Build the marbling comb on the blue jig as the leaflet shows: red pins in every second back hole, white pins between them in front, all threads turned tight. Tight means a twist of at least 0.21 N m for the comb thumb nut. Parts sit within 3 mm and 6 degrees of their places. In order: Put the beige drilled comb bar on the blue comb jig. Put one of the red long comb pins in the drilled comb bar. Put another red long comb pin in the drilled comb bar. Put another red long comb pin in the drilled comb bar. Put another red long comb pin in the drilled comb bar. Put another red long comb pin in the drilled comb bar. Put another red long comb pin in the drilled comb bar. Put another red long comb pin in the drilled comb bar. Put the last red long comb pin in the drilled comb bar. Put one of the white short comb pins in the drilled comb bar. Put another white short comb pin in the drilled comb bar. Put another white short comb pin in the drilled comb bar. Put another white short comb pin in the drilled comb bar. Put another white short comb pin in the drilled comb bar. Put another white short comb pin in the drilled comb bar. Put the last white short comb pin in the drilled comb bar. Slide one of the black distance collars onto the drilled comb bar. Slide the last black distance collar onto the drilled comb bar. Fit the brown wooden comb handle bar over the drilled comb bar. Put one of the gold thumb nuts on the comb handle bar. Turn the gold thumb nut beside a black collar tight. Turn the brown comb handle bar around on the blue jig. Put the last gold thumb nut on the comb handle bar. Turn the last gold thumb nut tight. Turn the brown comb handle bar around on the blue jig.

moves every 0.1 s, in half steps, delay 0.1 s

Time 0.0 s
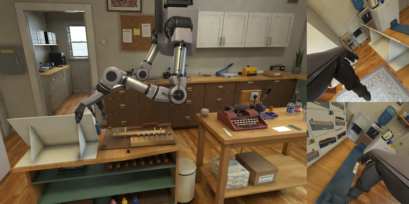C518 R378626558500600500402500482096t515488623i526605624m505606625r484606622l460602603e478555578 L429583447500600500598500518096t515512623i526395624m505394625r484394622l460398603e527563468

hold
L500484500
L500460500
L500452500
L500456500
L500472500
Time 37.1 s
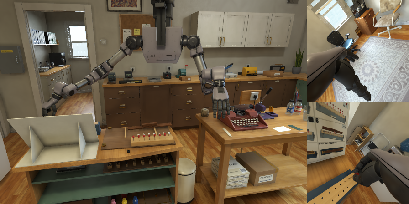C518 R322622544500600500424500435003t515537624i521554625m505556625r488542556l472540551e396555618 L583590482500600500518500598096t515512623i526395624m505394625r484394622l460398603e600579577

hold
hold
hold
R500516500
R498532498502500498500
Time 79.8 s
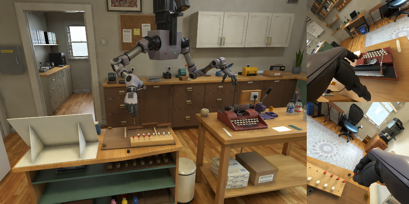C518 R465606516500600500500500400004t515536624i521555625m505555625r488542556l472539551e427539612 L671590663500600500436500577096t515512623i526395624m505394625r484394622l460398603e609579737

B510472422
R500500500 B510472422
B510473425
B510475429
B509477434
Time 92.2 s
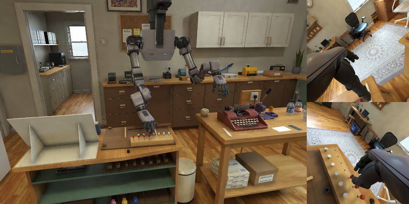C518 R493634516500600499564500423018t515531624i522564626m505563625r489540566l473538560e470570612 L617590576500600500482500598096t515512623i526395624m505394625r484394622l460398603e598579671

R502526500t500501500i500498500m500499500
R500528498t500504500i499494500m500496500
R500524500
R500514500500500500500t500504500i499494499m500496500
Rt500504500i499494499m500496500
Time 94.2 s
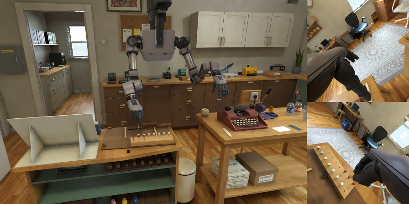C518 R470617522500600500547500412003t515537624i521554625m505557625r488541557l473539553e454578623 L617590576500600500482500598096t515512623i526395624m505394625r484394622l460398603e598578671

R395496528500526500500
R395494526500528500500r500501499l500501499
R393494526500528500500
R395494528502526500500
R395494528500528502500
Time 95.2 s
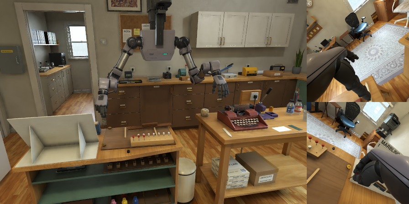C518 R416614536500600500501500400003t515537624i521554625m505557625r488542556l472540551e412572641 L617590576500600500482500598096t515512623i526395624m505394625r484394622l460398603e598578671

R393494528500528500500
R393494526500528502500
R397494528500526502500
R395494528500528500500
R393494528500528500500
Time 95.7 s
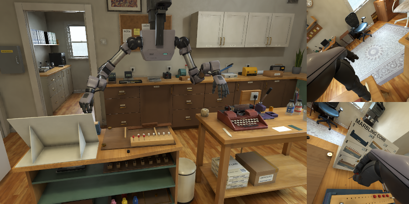C518 R388613543500600500476500403003t515537624i521554625m505557625r488542556l472540551e392557649 L617590576500600500482500598096t515512623i526395624m505394625r484394622l460398603e598578671

R395494526500528500500
R401502525500526500500
R411514523500522502500
R442532516500514502500
R473544509500508500500
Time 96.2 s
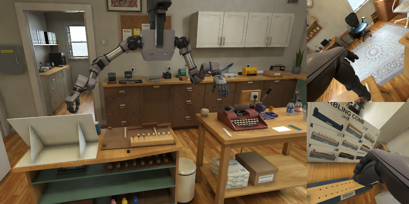C518 R361613550500600500453500412003t515537624i521554625m505557625r488542556l472540551e381544651 L616590576500600500482500598096t515512623i526395624m505394625r484394622l460398603e598578671

R494536503
R500520500
R500510498498500502500t501508498i500499500m500493497r500501500
R500506500
R500506502
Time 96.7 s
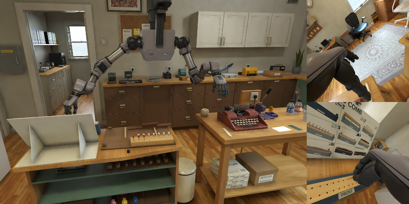C518 R357620551500600500450500413002t516538624i521552624m505557625r488542556l472540551e386550650 L617590576500600500482500598096t515512623i526395624m505394625r484394622l460398603e598579671

Rt500508497i500498499
hold
hold
hold
hold
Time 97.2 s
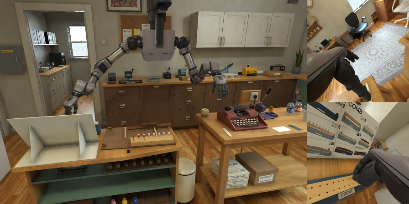C518 R357621551500600499450499413002t516538624i521552624m505557625r488543556l472540551e386551650 L617590576500600500482500598096t515512623i526395624m505394625r484394622l460398603e598579671

hold
R499502496t499509497m500492496
hold
R499502496
R500502498
hold
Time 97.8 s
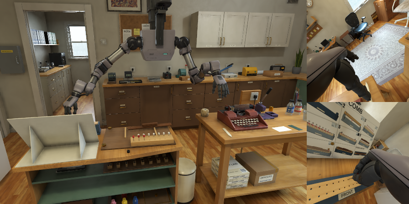C518 R357622550500600499450499413002t516538624i521552624m505557625r488543556l472540551e387552650 L617590576500600500482500598096t515512623i526395624m505394625r484394622l460398603e598579671

R500504500
R500506500
R500506500
R500504500
hold
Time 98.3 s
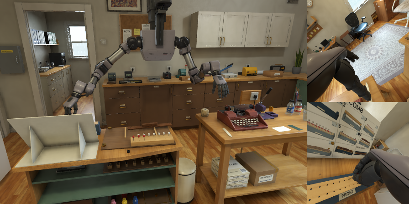C518 R357623550500600499450499413002t516538624i521552624m505557625r488543556l472540551e388553649 L617590576500600500482500598096t515512623i526395624m505394625r484394622l460398603e598579671

hold
R500516500
R502532502500500502500
R504544501501500504500
R502546502499500504500
R502538500t498509497m500491496
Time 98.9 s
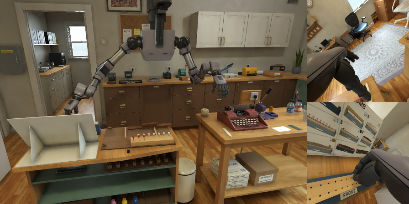C518 R357629550498600500450499413002t516538624i521552624m505557625r488543556l472540551e392557648 L617590576500600500482500598096t515512623i526395624m505394625r484394622l460398603e598579671

R502528500500500502500t499507498m500493497
R502514500500500502500t500502499i500499500m500498499
R500506500t501500500i500501500m500501500
Rt501500500
R500500500t500499500i500502500m500501500
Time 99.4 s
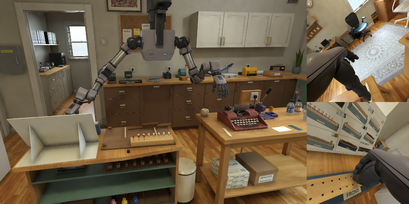C518 R358635550497600499450498413003t516537624i521552624m505558625r488543556l472540551e397562646 L617590576500600500482500598096t515512623i526395624m505394625r484394622l460398603e598579671

Ri500502500
Rt500497499i500504500m500503499
Rt500497500
Rt500499500i500501500m500501500
R502482500t499497501i500505501m500502501r500498504l500499504
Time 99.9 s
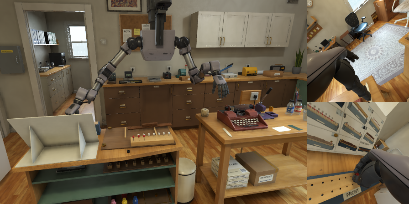C518 R358635550497600499450498413010t516534623i521556624m505561625r488543556l472540551e397562646 L617590576500600500482500598096t515512623i526395624m505394625r484394622l460398603e598579671

R504452497i501506501r500499505l501498505
R529444491500492500500t499497500r500499505l500498506
R566454481500484500500r500499505l500499505
R595476476502478498500t500499500i500501500r500499505
R605492472502476498500r500499504
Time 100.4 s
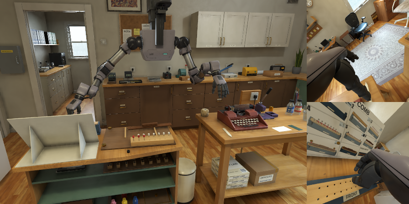C518 R365625548496600499455497411017t515531624i522563625m505563626r488541562l473538557e392558649 L616590576500600500482500598096t515512623i526395624m505394625r484394622l460398603e598579671

R608500469502474498500l500500501
R610502467500474498500
R610500469500474500500
R610500469502472500500
R608500469502474498500
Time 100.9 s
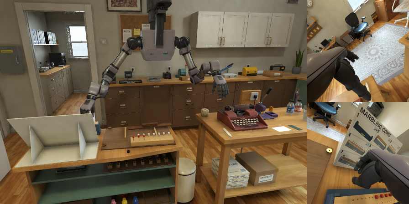C518 R394624540497600499477498403018t515530624i522563625m505563626r489540566l473538559e404568646 L617590576500600500482500598096t515512623i526395624m505394625r484394622l460398603e598579671

R608500467500474498500
R610502469500474498500
R610502469502474498500
R608500469502474500500
R608500469500474500500
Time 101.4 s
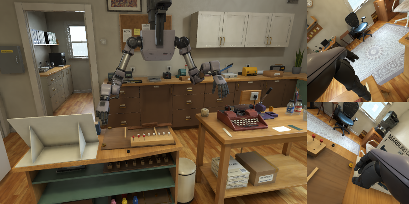C518 R423625532499600499501499400018t515530624i522563625m505563626r489540566l473538559e424577638 L617590576500600500482500598096t515512623i526395624m505394625r484394622l460398603e598579671

R610500469500474498500
R610502469502474498500
R608500469502474500500
R608500469500474500500
R608500469500474498500
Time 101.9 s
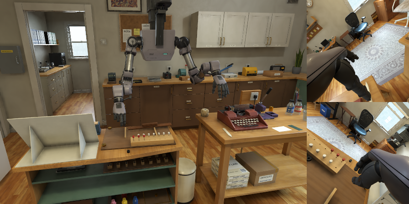C518 R452625524499600500526500403018t515530624i522563625m505563626r489540566l473538559e446579628 L617590576500600500482500598096t515512623i526395624m505394625r484394622l460398603e598579671

R610500469500474498500
R603508470500476498500
R589520475500478498500
R562534483502484500500
R535544492500492500500
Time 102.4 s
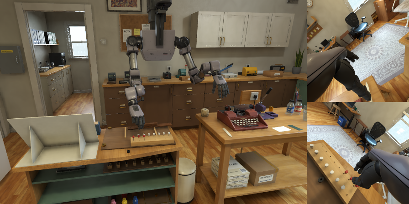C518 R480627516500600500547500412018t515530624i522563625m505563626r489540566l473538559e464574617 L617590576500600500482500598096t515512623i526395624m505394625r484394622l460398603e598579671

R510536498
R500520502
hold
hold
hold
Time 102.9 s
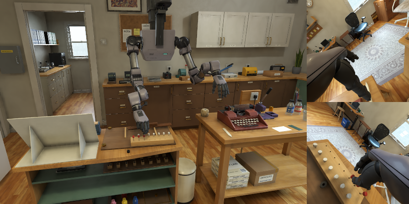C518 R484634515500600500550500413018t515530624i522563625m505563626r489540566l473538559e467572614 L617590576500600500482500598096t515512623i526395624m505394625r484394622l460398603e598579671

hold
R500504498
R500514498
R500524500t500502500i500499500m500498500
R500528500t500505500i500496500m500494500
R500524500
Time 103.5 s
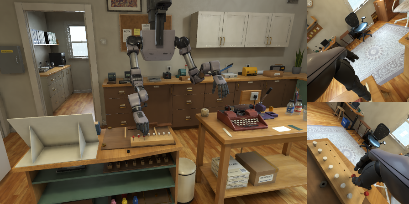C518 R484637515500600500550500413017t515531624i522563625m505563626r489540566l473538559e467571613 L617590576500600500482500598096t515512623i526395624m505394625r484394622l460398603e598579671

R502514500t500505500i500496500m500494500
Rt500504500i500495500m500494500
Rt500504500m500494500
Rt500502499i500499500m500498499
Rt501508497i500498499m500498498r500500499l500500499
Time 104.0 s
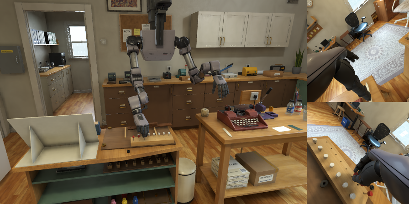C518 R485640515500600500550500413006t515535625i521557626m505555626r489540566l473538559e467571612 L617590576500600500482500598096t515512623i526395624m505394625r484394622l460398603e598579671

Rt501513496i500496498m500496497r500500497l500500497
Rt501511496
Rt501511497i500494498m500494498r500500497
R500486500i499493498m500494497r500500497l500500498
R500460500l500500498
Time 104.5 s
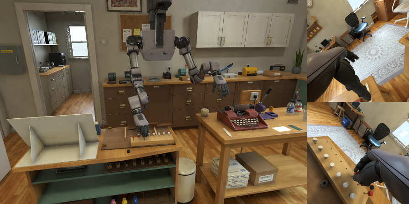C518 R485640515500600500550500413004t515538624i521558625m505555626r489540563l473538557e467571612 L617590576500600500482500598096t515512623i526395624m505394625r484394622l460398603e598579671

R496436501t501511496r500500497l500500498
R488422502500502500500l500500498
R469420507500506500500t501512495i499493497r500501497l500501498
R444436518502514500500t501512496l500501498
R421456526502520500500r500501498l500501498
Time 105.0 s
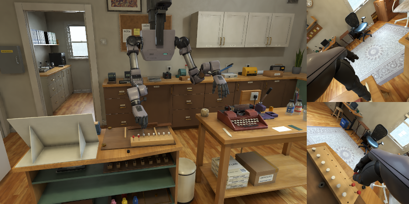C518 R482624516500600499548499412003t515538624i521558626m505554625r488541558l473538554e465574617 L617590576500600500482500598096t515512623i526395624m505394625r484394622l460398603e598578671

R404478531502524500500
R398490532500526500500
R398494532500526500500t501511496r500501499l500501499
R400494531500526500500
R398492532502526500500
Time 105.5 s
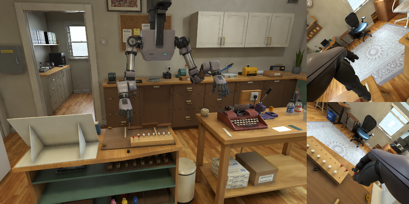C518 R457617523501600500528500404003t515538624i521558625m505554625r488542556l473539551e449579626 L617590576500600500482500598096t515512623i526395624m505394625r484394622l460398603e598578671

R398492532502526500500
R400494531500524502500
R402494531500524500500
R398494532500526500500
R400492531500526500500
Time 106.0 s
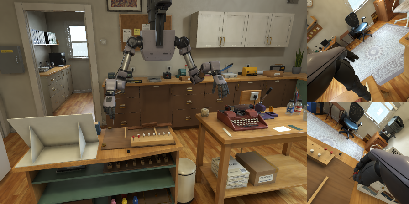C518 R430615532501600500505500400003t515538624i521558625m505554625r488543556l472540551e426578637 L617590576500600500482500598096t515512623i526395624m505394625r484394622l460398603e598578671

R398492532500526502500
R398494533500526502500
R400494531500526500500
R400492531500526500500
R396492532500526500500
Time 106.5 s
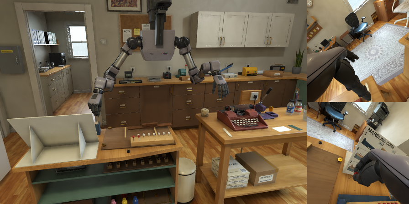C518 R403614541500600500481500402003t515538624i521558625m505554625r488543556l472540551e403567646 L617590576500600500482500598096t515512623i526395624m505394625r484394622l460398603e598578671

R398494533500526500500
R400494533500526500500
R404498531500524502500
R409506528500522502500
R431522522500518500500
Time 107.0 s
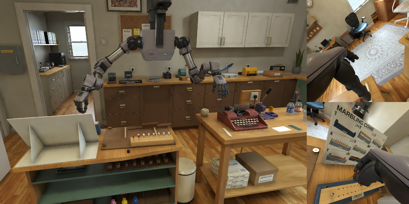C518 R376612549500600500458500409003t515538624i521558625m505553625r488543556l472540551e384549653 L616590576500600500482500598096t515512623i526395624m505394625r484394622l460398603e598578671

R460538513500510500500
R485542507
R498528502
R500514500
R500508498
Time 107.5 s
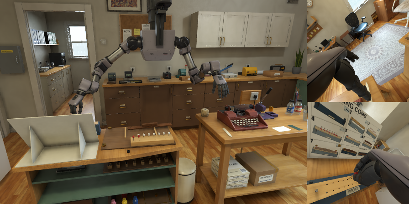C518 R366620552500600500451500413003t515538624i521558625m505554625r488543556l472540551e385550653 L617590576500600500482500598096t515512623i526395624m505394625r484394622l460398603e598579671

R500506500
Rt500511496i499492497m500496498l500501500
R500502500
hold
hold
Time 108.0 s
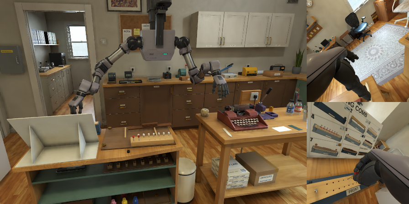C518 R366621552500600500451500413003t515538624i521558625m505554625r488543556l472540551e387552653 L617590576500600500482500598096t515512623i526395624m505394625r484394622l460398603e598579671

hold
hold
hold
R500502500
R498504500
R498504500
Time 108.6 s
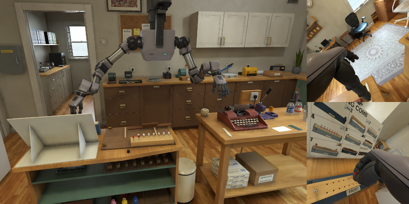C518 R366621552500600500451500413003t515538624i521558625m505554625r488543556l472541551e387552653 L617590576500600500482500598096t515512623i526395624m505394625r484394622l460398603e598579671

hold
R500502500
R500504500
R500506500
R500508500
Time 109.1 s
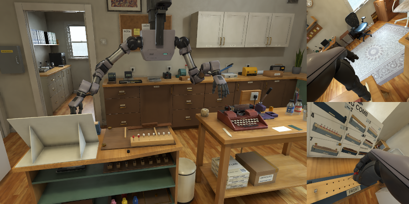C518 R366622552500600500451500413003t515538624i521558625m505554625r488543556l472541551e387553653 L617590576500600500482500598096t515512623i526395624m505394625r484394622l460398603e598579671

hold
hold
hold
R500516502498502500500
R500532502
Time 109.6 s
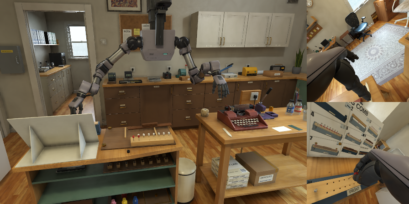C518 R366623552500600500451500413003t515538624i521558625m505554625r488543556l472541551e388554653 L617590576500600500482500598096t515512623i526395624m505394625r484394622l460398603e598579671

R502544502498500500500
R500544500t502511496i499492497
R500538502498500502500
R500526502t501508498i499494498m500497499
R500516500498500500500t500503499i500498499m500499499
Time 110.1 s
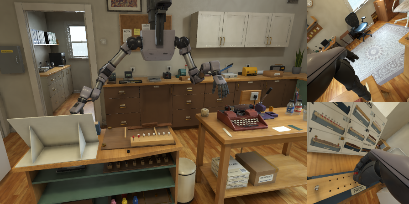C518 R366634553499600499450499413003t515538624i521558625m505554625r488543556l472541551e395561651 L617590576500600500482500598096t515512623i526395624m505394625r484394622l460398603e598579671

Rt499500500i500501500m500501500
R500502500t499500500
Rt500499500i500501500m500501500
Ri500501500m500501500
Rt500497500i500503500m500503500
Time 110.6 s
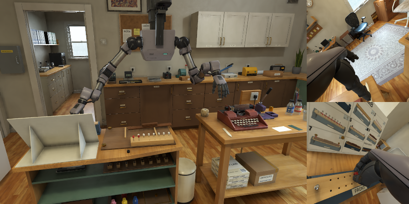C518 R366635553499600498450498413007t514536624i522560625m505555625r488543556l472541551e396562651 L617590576500600500482500598096t515512623i526395624m505394625r484394622l460398603e598579671

Rt500496500i500503500m500504500
R500498500t500498500i500500499m500501500
R502476500t500496500i500502500m500503500
R508450499500498500500m500505500r500498505l500498504
R533446488500492500500i500502501r500499505l500499504
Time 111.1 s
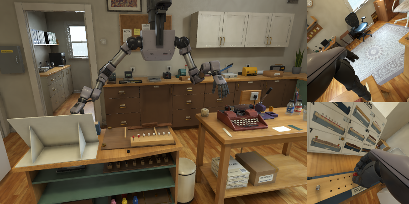C518 R366632553499600498450498413014t514532624i522562625m505559625r488543556l472540551e395561652 L617590576500600500482500598096t515512623i526395624m505394625r484394622l460398603e598579671

R567460476500484500500r500499505l500499504
R596478466502478500500r500499505l500499504
R603492462502476500500t501500500r500499505l500499504
R607498460500476500500l500499503
R605502462500476500500r500500502l500499502
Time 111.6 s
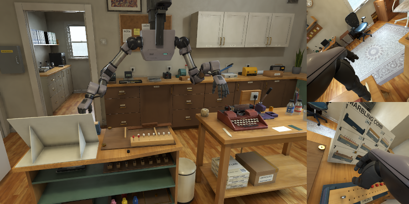C518 R387624545499600498466498406018t515531624i522564626m505564625r489540565l473538558e398564651 L617590576500600500481500598096t515512623i526395624m505394625r484394622l460398603e598579671

R603500464502476500500
R605500464502476500500
R605500462500476500500
R605502462500476498500
R605500462500476498500
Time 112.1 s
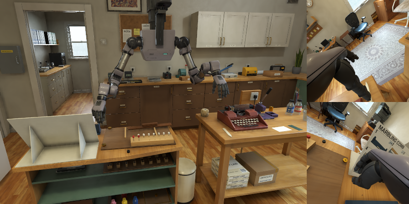C518 R415625535500600499487499401018t515531624i522564626m505564625r489540566l473537559e417575643 L617590576500600500482500598096t515512623i526395624m505394625r484394622l460398603e598579671

R603500462502476500500
R607500462500476500500
R605500462500476500500
R603500464500476500500
R603500462500476500500
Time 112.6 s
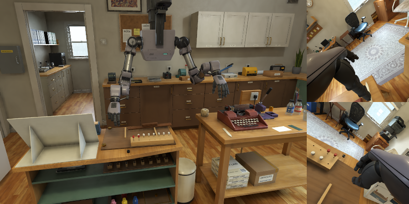C518 R443625525500600499509499400018t515531624i522564626m505564625r489540566l473537559e440580631 L617590576500600500482500598096t515512623i526395624m505394625r484394622l460398603e598579671

R607502462502476500500
R603502464502478500500
R596510466500478500500
R582522470500480500500
R556536480500488500500
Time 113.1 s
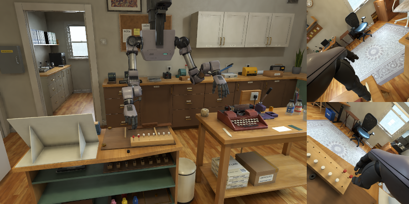C518 R470626515500600500530500405018t515531624i522564626m505564625r489540566l473537559e459576619 L617590576500600500482500598096t515512623i526395624m505394625r484394622l460398603e598579671

R527544491
R506536501
R500516500
R500504498498498498500
hold
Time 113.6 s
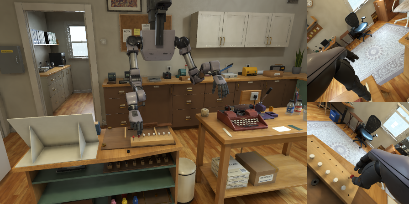C518 R476634513500600500534500406018t515531624i522564626m505564625r489540566l473537559e464573615 L617590576500600500482500598096t515512623i526395624m505394625r484394622l460398603e598579671

R498502502500500500500
hold
hold
hold
R500512500
R500526500i500497500m500498500
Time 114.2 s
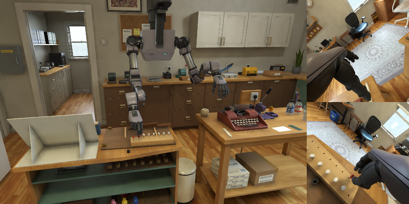C518 R476634514500600500534500406018t515531624i522564626m505564625r489540566l473537559e464573615 L617590576500600500482500598096t515512623i526395624m505394625r484394622l460398603e598579671

R502528500t500504500i499494500m500495500
R502524502i499494500
R502514502i499494500m500495500
R500504500t500503500i499493499m500495500
Rt500503500i499493499m500495500
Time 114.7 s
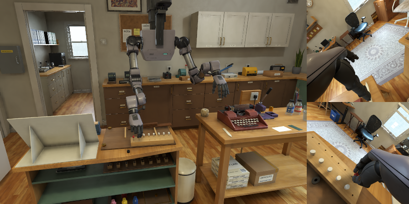C518 R476640514500600500534500406008t515534624i521557626m505558625r489540566l473537559e464572614 L617590576500600500482500598096t515512623i526395624m505394625r484394622l460398603e598579671

Rt500499501i500497500m500494500
Rt500504499i500498499m500499499
Rt501510496i500497498m500498497r500500498l500500498
Rt501511496r500500497
Rt501509497m500497498l500500497
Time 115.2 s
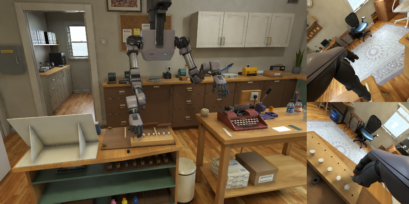C518 R476640514500600500534500406005t515535624i521554625m505556625r489540565l473537558e464572614 L617590576500600500482500598096t515512623i526395624m505394625r484394622l460398603e598579671

R500486500i500494498m500495498r500500497
R500458500t501508498m500494498r500500497l500500498
R494432501l500500498
R487416504500504500500t501510497r500500497l500500498
R466420514502510500500t501512497l500500498
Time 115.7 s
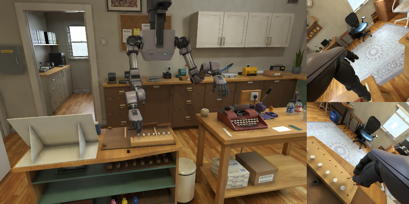C518 R475630514500600499534499406004t515535624i521553625m505555625r489540560l473537555e464573616 L617590576500600500482500598096t515512623i526395624m505394625r484394622l460398603e598579671

R437438525502516500500t501513496i500494498m500494497r500501497l500501498
R413458535502520500500l500501498
R399478539500524500500t501512496r500501498
R398490542500526500500r500501499l500501499
R394492542500526500500
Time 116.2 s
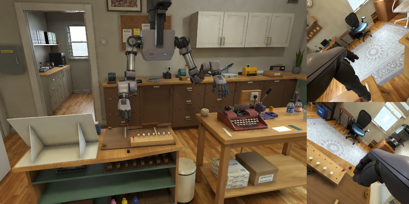C518 R456617522500600499517499401003t515536624i521553625m505555625r488541557l473538552e452578625 L617590576500600500482500598096t515512623i526395624m505394625r484394622l460398603e598578671

R396492542502526500500
R397492540502526500500t502512496r500501499l500501499
R397492540500524500500
R395492540500524502500
R396492542500526502500
